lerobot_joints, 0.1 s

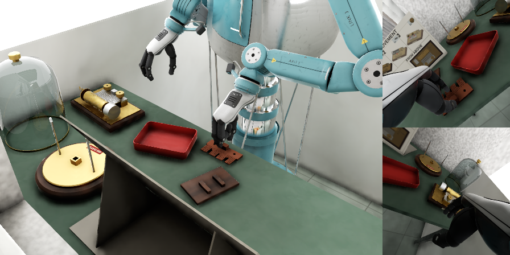R joints -2 13 -43 134 -22 -91 39, 323 -89 95, 0 0 -100, 100 0 0, 55, tips 15 12 124, 21 82 126, 4 82 125. L joints 3 52 -56 135 -15 -86 91, 285 238 36, 0 0 -100, -93 -36 0, 14, tips 15 -27 124, 15 -67 125, 6 -44 75. Torso joints 311. Base. Camera 710 891 617, -37 -73 -57, -89 46 -1
{"right_j1.pos": -2.2, "right_j2.pos": 12.7, "right_j3.pos": -42.7, "right_j4.pos": 134.1, "right_j5.pos": -22.2, "right_j6.pos": -90.9, "right_j7.pos": 38.9, "right_grip.pos": 57, "right_thumb_x.pos": 15.2, "right_thumb_y.pos": 12.1, "right_thumb_z.pos": 124.2, "right_index_x.pos": 21.1, "right_index_y.pos": 81.8, "right_index_z.pos": 125.6, "right_middle_x.pos": 4.2, "right_middle_y.pos": 82.0, "right_middle_z.pos": 125.4, "left_j1.pos": 2.6, "left_j2.pos": 52.0, "left_j3.pos": -56.3, "left_j4.pos": 134.9, "left_j5.pos": -15.4, "left_j6.pos": -86.3, "left_j7.pos": 90.5, "left_grip.pos": 14, "left_thumb_x.pos": 15.4, "left_thumb_y.pos": -26.6, "left_thumb_z.pos": 124.2, "left_index_x.pos": 15.5, "left_index_y.pos": -67.2, "left_index_z.pos": 125.2, "left_middle_x.pos": 6.3, "left_middle_y.pos": -43.5, "left_middle_z.pos": 74.7, "t1.pos": 310.6, "forward.pos": 0.0, "left.pos": 0.0, "turn_left.pos": 0.0}

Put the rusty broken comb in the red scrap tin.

{"right_j1.pos": -2.2, "right_j2.pos": 12.7, "right_j3.pos": -42.7, "right_j4.pos": 134.1, "right_j5.pos": -22.2, "right_j6.pos": -90.9, "right_j7.pos": 38.9, "right_grip.pos": 58, "right_thumb_x.pos": 15.3, "right_thumb_y.pos": 11.4, "right_thumb_z.pos": 124.4, "right_index_x.pos": 21.1, "right_index_y.pos": 82.6, "right_index_z.pos": 125.7, "right_middle_x.pos": 4.2, "right_middle_y.pos": 82.2, "right_middle_z.pos": 125.4, "left_j1.pos": 2.4, "left_j2.pos": 51.9, "left_j3.pos": -56.4, "left_j4.pos": 134.5, "left_j5.pos": -15.7, "left_j6.pos": -86.0, "left_j7.pos": 90.7, "left_grip.pos": 13, "left_thumb_x.pos": 15.3, "left_thumb_y.pos": -28.7, "left_thumb_z.pos": 124.2, "left_index_x.pos": 15.4, "left_index_y.pos": -65.4, "left_index_z.pos": 125.2, "left_middle_x.pos": 6.3, "left_middle_y.pos": -43.5, "left_middle_z.pos": 74.7, "t1.pos": 310.6, "forward.pos": 0.0, "left.pos": 0.0, "turn_left.pos": 0.0}
